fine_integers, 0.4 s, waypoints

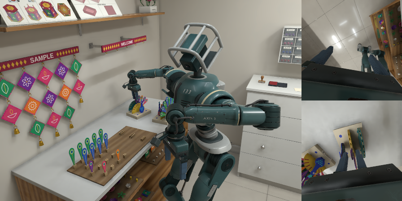R 159 -726 916, -10 -5 -99, 43 -90 0, 24. L 362 408 1081, 0 0 -100, 0 -100 0, 110. Base. Camera 688 1059 1632, -32 -87 -37, -93 36 -3
15949,-72648,91553,30284,6925,-1764,2443,36153,40812,108094,-31415,-12,-1,11000,0,0,0

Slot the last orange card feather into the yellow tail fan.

24670,-64794,91959,30244,8085,-832,2443,36155,40842,108079,-31417,-12,-1,11000,-5,4,0
